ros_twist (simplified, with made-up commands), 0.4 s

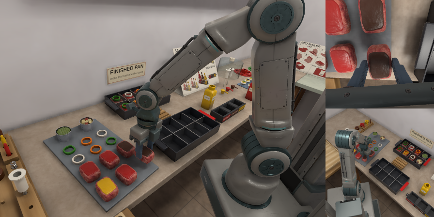R 401 -137 76, 0 0 -100, -73 -68 0, 47. Base. Camera 474 368 578, -19 -83 -53, -98 15 12

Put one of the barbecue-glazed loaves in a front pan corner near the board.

twist: {linear: {x: -0.094, y: -0.179, z: 0.067}, angular: {x: 0.00, y: -0.01, z: -0.17}}
gripper: {position: 0.044}
cmd_vel: {linear: {x: 0.000, y: 0.000}, angular: {z: 0.000}}
